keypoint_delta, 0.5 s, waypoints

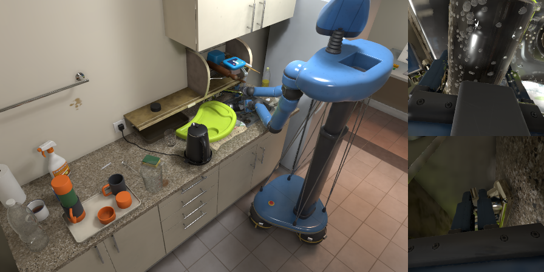R 168 1248 2049, -92 14 38, 11 99 -10, 11. L 298 1345 1930, -45 60 66, 7 76 -64, 76. Base. Camera 2167, 0 65 76, 100 0 0

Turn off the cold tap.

R496498503504515503502493505 L499500501500493505501508493 B500500500
